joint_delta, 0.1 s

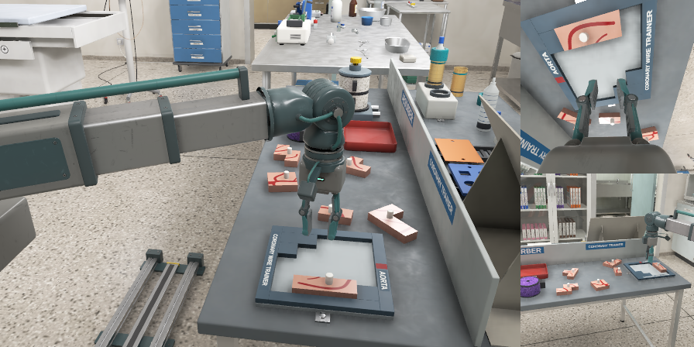R joints -24 93 97 118 0 -93 125, 667 271 88, 0 0 -100, -98 19 -1, 32. Torso joints 585. Base. Camera 666 -430 537, -13 89 -44, 99 15 -1

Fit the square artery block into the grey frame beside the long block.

R431499509508502501569500 B500500500
